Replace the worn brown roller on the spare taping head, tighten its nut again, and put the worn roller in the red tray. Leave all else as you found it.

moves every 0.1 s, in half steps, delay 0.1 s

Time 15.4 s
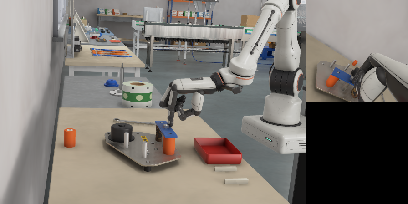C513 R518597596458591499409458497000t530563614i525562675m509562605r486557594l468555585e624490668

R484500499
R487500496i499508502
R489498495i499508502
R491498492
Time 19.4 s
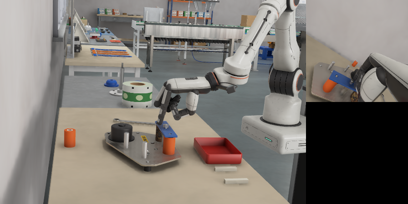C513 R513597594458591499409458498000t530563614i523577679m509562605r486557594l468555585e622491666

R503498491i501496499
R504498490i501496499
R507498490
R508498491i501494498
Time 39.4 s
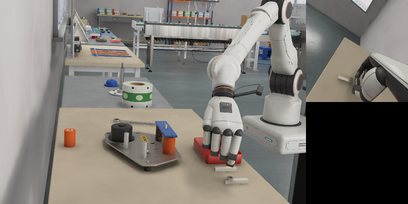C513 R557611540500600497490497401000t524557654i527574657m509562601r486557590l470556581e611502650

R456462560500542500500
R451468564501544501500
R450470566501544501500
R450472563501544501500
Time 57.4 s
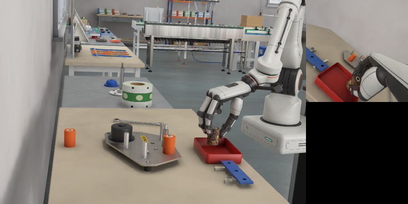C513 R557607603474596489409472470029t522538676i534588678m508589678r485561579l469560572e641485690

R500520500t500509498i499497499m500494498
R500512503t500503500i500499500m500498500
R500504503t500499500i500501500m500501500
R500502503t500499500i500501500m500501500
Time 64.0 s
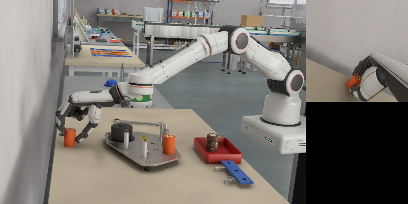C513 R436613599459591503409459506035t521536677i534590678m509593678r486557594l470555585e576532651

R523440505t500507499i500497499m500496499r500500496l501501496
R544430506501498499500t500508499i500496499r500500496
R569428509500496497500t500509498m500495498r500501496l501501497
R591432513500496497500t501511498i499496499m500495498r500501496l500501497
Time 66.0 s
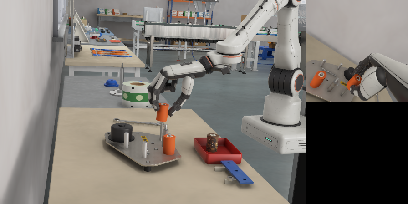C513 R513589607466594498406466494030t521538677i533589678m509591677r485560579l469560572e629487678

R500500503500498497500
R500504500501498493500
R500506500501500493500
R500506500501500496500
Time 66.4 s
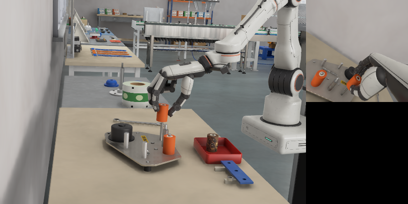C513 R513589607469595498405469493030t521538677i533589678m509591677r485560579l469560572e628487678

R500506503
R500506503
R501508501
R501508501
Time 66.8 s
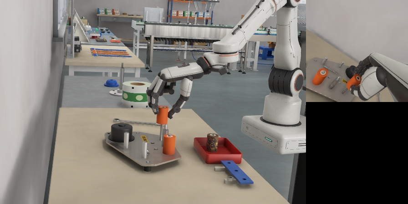C513 R513591607471596499405471492030t521538677i533589678m509591677r485560579l469560572e627487677

R503508503
R501508504
hold
R501502501
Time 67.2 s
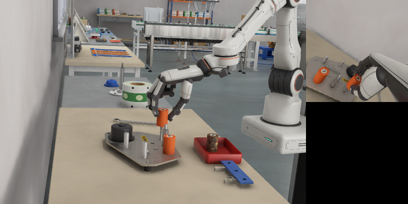C513 R513593607471596499405471493030t521538677i533589678m509591677r485560579l469560572e626488676

hold
hold
hold
R500510503
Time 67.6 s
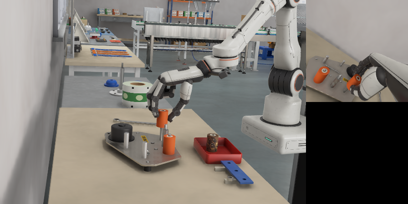C513 R513594607471596499405471492030t521538677i533589678m509591677r485560579l469560572e626488676

R500524503t499512497i500496499r500501500
R501534501
R501532501
R503532503
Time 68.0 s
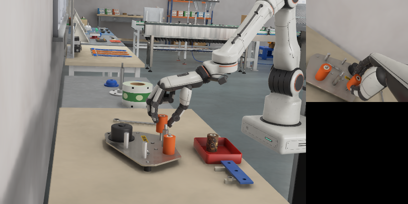C513 R513600607471596499405471492030t520538677i534589678m509591677r486561580l469560572e624488674

R503530503
R501524501
R500516503t500509498i500497500m500495499
R500506503t500503500i500499500m500498500
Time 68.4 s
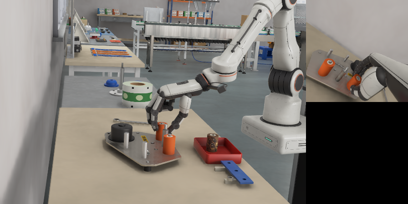C513 R513606607471596499405471492030t520538677i534589678m509591677r486561580l469560572e621490671

R503502503t500499500i500501500m500501500
Rt500499500
Rt500498500i500502500m500502500
R500500503t500497500i500503500m500502500
Rt500495500i500508500m500506500r500499502l500499502
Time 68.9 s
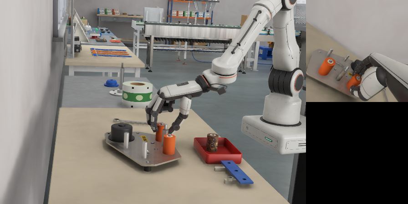C513 R513607607471596499405471493034t520537677i534591678m509593678r486561580l469560572e621490671

Rt501491500i500513500m500511500r500500505l500500504
Rt501488500i500515500m500514500r500498505l500498505
R501494501t501491500i500511500r500497509l502497508
R501480501
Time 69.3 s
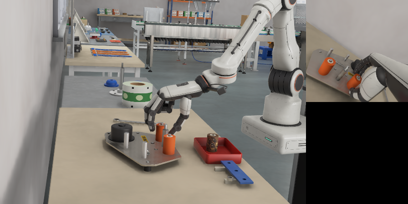C513 R513607607471596499405471492051t521530677i534601678m509602678r486560583l468559575e621490671

R501462501t500499500r500499507l501500504
R500444503r500500503l500500503
R504436499t500503500i500497500m500498500r500500503
R522444483500500506500t500506499i499498500r500500501l501499501
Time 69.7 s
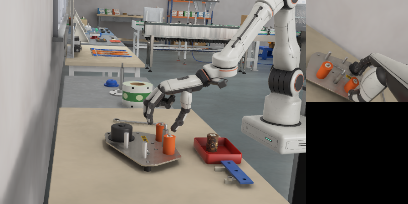C513 R513602607470596499405470493065t521523677i534609678m509609678r486557592l470556582e624489674

R543458461499498513500t500503500i500498500m500498500r500500501l501499501
R566480441499496516500t500504500i500499500m500498500l501500500
R581498425499496516500t500499500m500499500
R585512418499496513500
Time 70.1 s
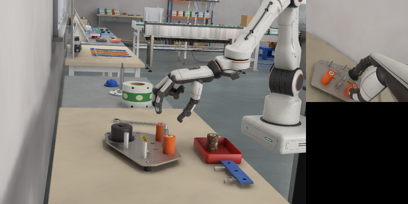C513 R521591599463593497407463491058t521527677i534607678m509607678r486557594l470555584e630487676

R585516415497494506500
R582520418499494496500
R581520420500494489500
R579524418503494480500
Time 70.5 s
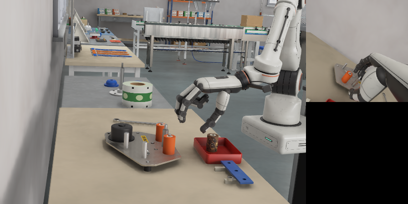C513 R539593580458591495410458489059t521526677i534607678m509606678r486557594l470556584e631489668

R575526420504494473500
R572532423504494467500
R567536425504494462500
R556540437504496465500
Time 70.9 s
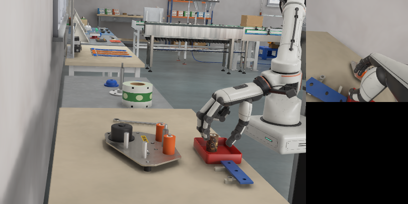C513 R556600563475597497404475485059t521526677i534607678m509606678r486557594l470556584e631492658

R543542450504496470500
R528538471501496479500
R514528486498498487500
R506516497
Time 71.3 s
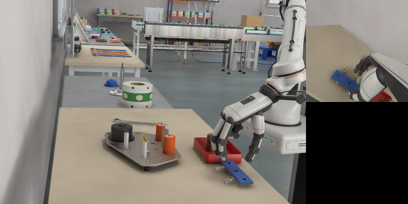C513 R567609551496600500402496482059t521526677i534606678m509606678r486557594l470556584e629497649

hold
hold
hold
hold
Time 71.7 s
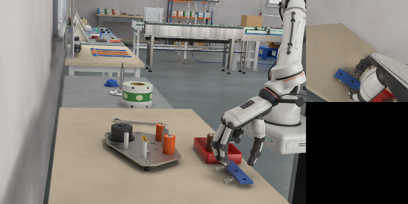C513 R568611551498600499402498482059t521526677i534606678m509606678r486557594l470556584e629497648

hold
R499498504
hold
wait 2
R500508500
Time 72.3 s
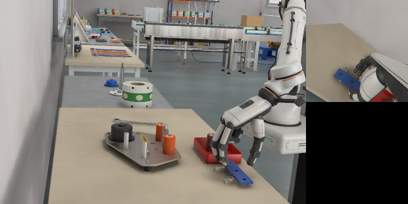C513 R568611551498600499402498482059t521526677i534606678m509606678r486557594l470556584e628497649

R499516499500500503500t500503500i500498500m500497500
R499522499t500505500i500495500m500495500
R500522500m500495500
R501520501t500504500i500495500m500495500
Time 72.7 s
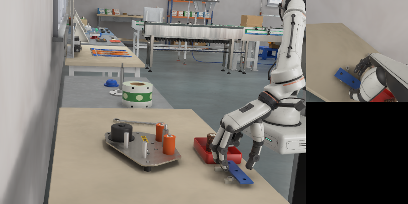C513 R567615550497600500402497482054t521529677i534604678m509604678r486557594l470556584e628498647

R501516501t500504500i500495500m500495500
R500508503t500504500i500495500m500495500
Rt500504500i500495500m500495500
Rt500504500i500495500m500495500
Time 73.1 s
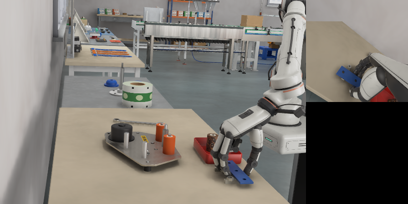C513 R567618550497600500402497482044t521533677i534599678m509598678r486557594l470556584e628500645

Rt500504500i500495500m500495500
Rt500501500i499500500m500499500
Rt500507498i499498499m500497498r500500498l500500499
Rt501514496i499494498m499494497r500500496l500500496
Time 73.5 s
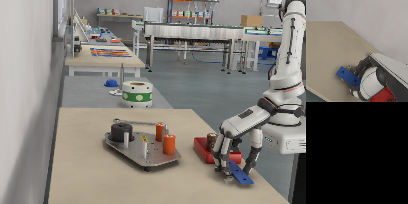C513 R567618550497600499402497482038t521535677i533595678m509594679r486557594l470556584e628499645

Rt501519495i499491497m499491496r500500496l501500496
Ri499492498r500500496l501501496
Ri499492498m500491497r500500496l501501496
Rr500501496
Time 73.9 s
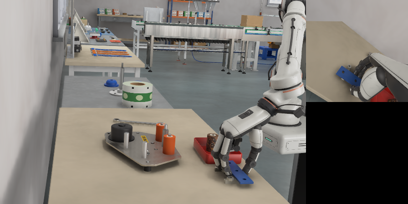C513 R567619550497600499402497482035t521538676i533594677m509594677r486557589l470556580e628500645

Rr500501496l500501497
R501496501r500501496l500501497
R501494501
Rr500501496l500501497
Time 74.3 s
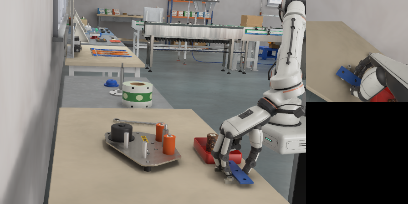C513 R567619550497600499402497482035t521538676i533594677m509594678r486558584l470558576e628500645

hold
hold
R500480503r499502499l500501499
R500464503
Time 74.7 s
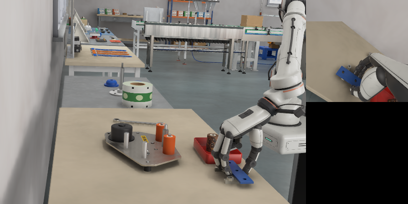C513 R567618550497600499402497482035t521538676i533594677m509594678r486558581l469559573e628499645

R497446506
R490436510r500502499
R468434527
R444444546
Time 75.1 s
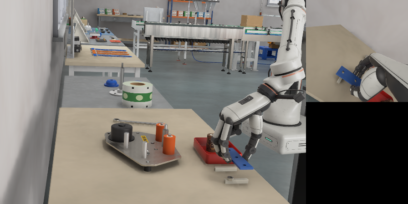C513 R565606552497600499402497482035t521537676i533594677m509594678r486561580l469560572e629496650

R429450559
R422454563
R419460566
R416464569
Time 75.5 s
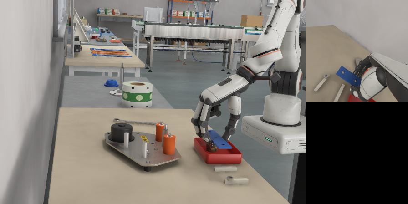C513 R549597564498600499402497482035t521537676i533594677m509594678r486561579l469560572e627492659

R418468568
R416472569
R418478568
R420482565
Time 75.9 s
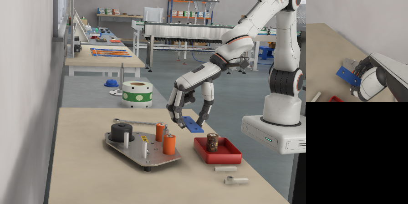C513 R533591577498600499402498482035t521537676i533594677m509594678r486561579l469560572e624490666

R432492556
R446502547
R464510532
R482512519
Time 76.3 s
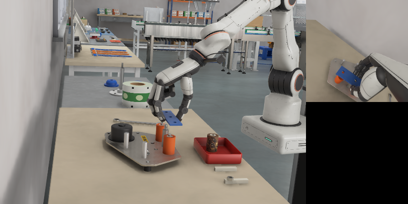C513 R517591590498600499402498482035t521538676i533594677m509594678r486561579l469560572e620491669

R494508509
hold
R501496501
hold
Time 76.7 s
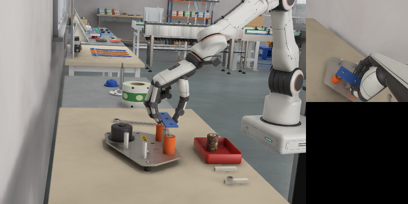C513 R515593592497600500402497482035t521538676i533594677m509594678r486561579l469560572e619491669

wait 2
R501498501
R500502503
R500506503
R501506504
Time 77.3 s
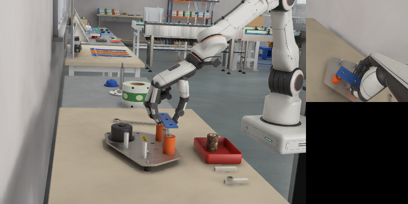C513 R515594591497600500402497482035t521538676i533594677m509594678r486561579l469560572e618491669

R501506504
R501506504
R501508504
R501506501
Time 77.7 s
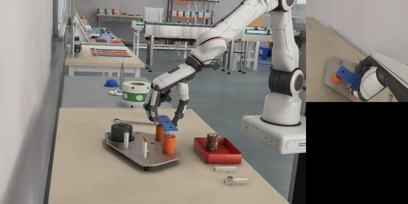C513 R515596592497600500402497482035t521538676i533594677m509594678r486561579l469560572e618492668

R501506501
R501506501
R501506504
R501506504
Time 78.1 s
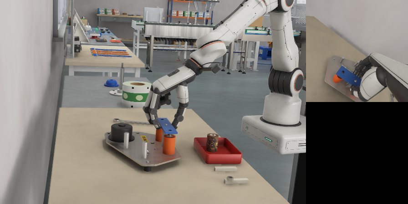C513 R515598592497600500402497482035t521538676i533594677m509594678r486561579l469560572e617492668

R503506503
R501506501
R501504501
hold
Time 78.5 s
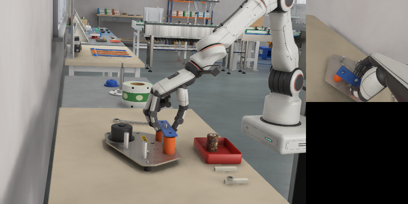C513 R515600592497600500402497482035t521538676i533594677m509594678r486561579l469560572e616492667

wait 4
R503498503
hold
hold
R501500504t500513497i500494499m500493498
Rt500504499i500498499m500498499
Rt500499500i500501500m500501500
Rt500499500m500501500
Rt500498500i500502500m500502500
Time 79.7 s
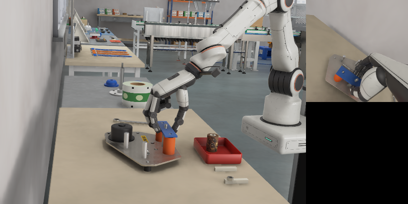C513 R515601592497600499402497482036t521537676i534594677m509594678r486561579l469560572e616492667

Rt500498500i500502500m500502500
R501498501t500494500i500506500m500507500r500499502l500499502
Rt500496500r500500505l500500504
Ri500504500r500497508l500498505
Ri500502500r500498504l501497508
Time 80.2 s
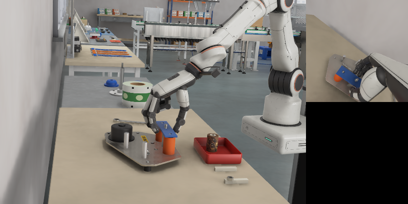C513 R515601592497600500402497482049t521531676i534601678m509602678r486561583l468559575e616492667

R500494503r500496506
R501484501r500498507l500500504
R503470503l501500502
R503456503r500500503l501500502
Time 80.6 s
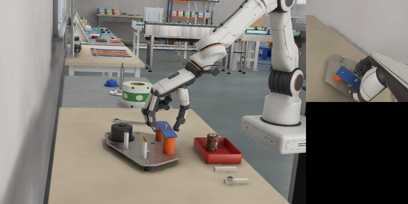C513 R515599592497600500402497482050t521531676i534602678m509603678r486556592l469557582e617492667

R500448503
R500454503l500499502
R501468504499500499500t500499500r500501501
R501482501
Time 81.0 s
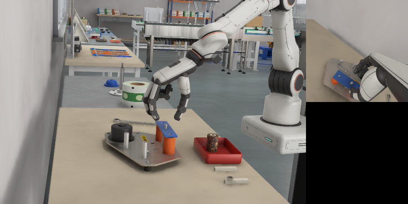C513 R515591592497600499402497482051t521531676i534602678m509603678r486557593l470556584e619491670

hold
Rl501500500
hold
Rt500500501
Rt500495502i499507502m499495497
Rt500482503i496522503m498476482
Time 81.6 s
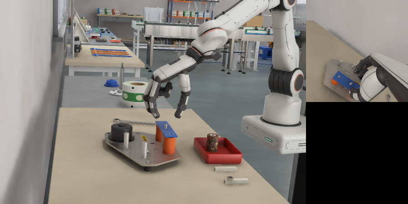C513 R515589592498600499402497482052t521530677i534603678m509602678r486557594l470555585e620490670

Rt500467501i494531502m498462456
Rt500463498i490535497m500467444
Rt501473496i492524495m501484454
Rt500486497m502496476
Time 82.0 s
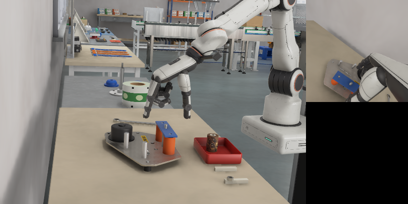C513 R515589592498600499402497482087t521493677i525641679m507562625r486557594l470555585e620490670

Rm501499491
Rm500501494
R503498500t500502501i499500500
R513496490500492500500t500508501i499494500m500501497
